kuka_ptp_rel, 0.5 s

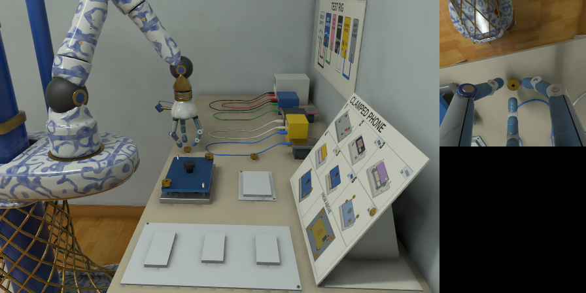R joints -62 24 -37 129 27 33 -42, 366 174 40, 1 0 -100, 68 74 1, 37, tips 0 -26 147, 23 13 147, -23 14 146. Torso joints 486. Base. Camera 532 -991 505, -4 92 -38, 100 4 -1

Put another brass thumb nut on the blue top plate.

PTP_REL {A1 1.21, A2 4.01, A3 0.78, A4 -0.70, A5 5.22, A6 -1.32, A7 6.16}
GRIP(30.5)
SET_thumb({thumb_x 0.0, thumb_y 5.8, thumb_z 0.1})
SET_index({index_x -4.8, index_y -2.6, index_z -0.1})
SET_middle({middle_x 4.6, middle_y -2.6, middle_z 0.0})
